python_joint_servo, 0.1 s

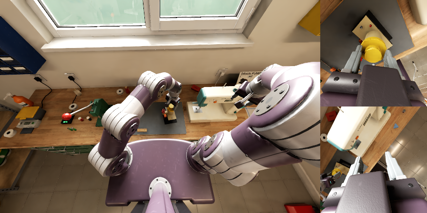R joints 42 -12 10 122 0 38 0, 306 -410 447, 27 -24 -93, -68 -74 -1, 56. L joints -37 45 24 72 0 40 -7, 437 -100 182, 0 0 -100, -70 -71 0, 54. Torso joints 889. Base. Camera 10 -4 889, 52 -1 -86, -2 -100 0
right.servo_j([0.734, -0.205, 0.182, 2.137, 0.005, 0.658, 0.008])
right.gripper.move(0.056)
left.servo_j([-0.654, 0.781, 0.411, 1.250, -0.002, 0.697, -0.126])
left.gripper.move(0.054)
torso.move(0.889)
base.move(0.000, 0.000, 0.000)

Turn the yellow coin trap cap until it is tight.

right.servo_j([0.734, -0.205, 0.182, 2.138, 0.004, 0.658, 0.009])
left.servo_j([-0.653, 0.780, 0.413, 1.250, 0.001, 0.696, 0.331])
